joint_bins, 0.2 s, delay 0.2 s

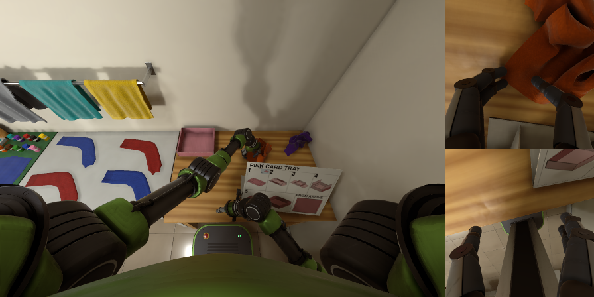R joints -39 -34 138 26 -73 138, 220 -52 109, 0 0 -100, -17 -99 0, 126, tips 0 -75 146, 12 74 147, -12 74 147. L joints -33 41 35 39 -57 109, 585 -180 20, 0 0 -100, 4 -100 0, 39, tips 0 28 145, 12 -29 146, -12 -28 146. Torso joints 657. Base. Head 0 57. Camera 102 -2 869, 54 0 -84, 0 -100 0

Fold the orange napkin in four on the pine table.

128 128 128 128 128 128 255 128 128 128 128 128 128 128 128 128 128 129 125 129 129 127 92 128 128 128 128 128 128 128 127 128 128 128 128 128 128 128
